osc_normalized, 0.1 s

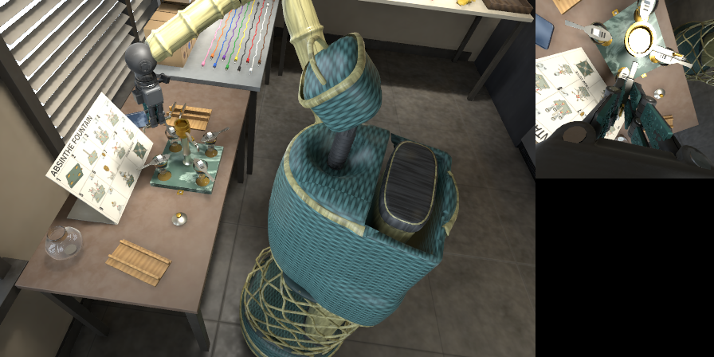R 673 -70 1077, 1 0 -100, -88 47 -1, 11. Base. Camera 34 593 1869, 19 -59 -78, -92 -39 7

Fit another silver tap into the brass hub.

[0.002, 0.003, -0.112, -0.007, 0.006, -0.008, 0.99, 0.000, 0.000, 0.000]
